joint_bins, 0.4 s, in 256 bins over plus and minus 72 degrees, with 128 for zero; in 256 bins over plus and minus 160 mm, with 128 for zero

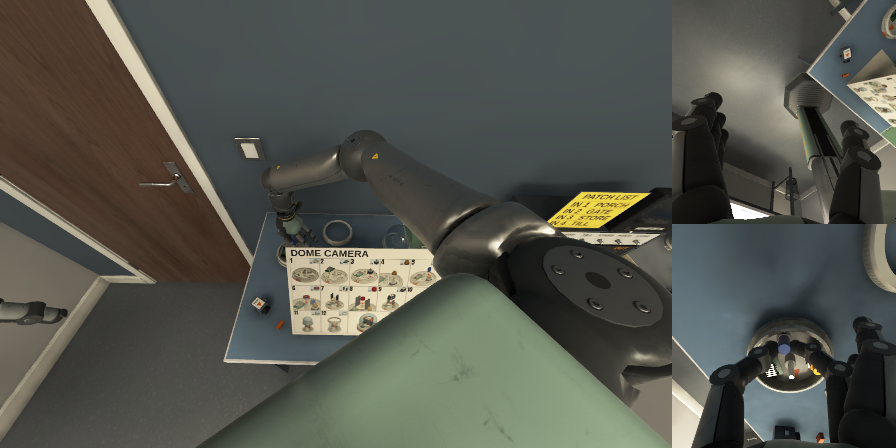R joints 83 12 -122 57 -58 11 -83, 624 -154 42, 0 -1 -100, -73 -69 1, 10, tips 0 -14 145, 23 80 144, 0 13 146, -23 84 143. L joints 162 53 -133 128 -84 42 -118, 381 301 467, 0 0 -100, 0 -100 0, 126, tips 0 76 145, 23 -74 147, 0 -74 147, -23 -74 147. Torso joints 859. Base. Camera 120 -38 757, 53 -32 -78, -52 -86 0

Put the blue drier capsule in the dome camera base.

126 127 127 125 129 128 127 0 128 128 128 128 128 128 128 128 128 128 128 128 128 128 128 128 128 128 128 255 128 128 128 128 128 128 128 128 128 128 128 128 128 128 128 128
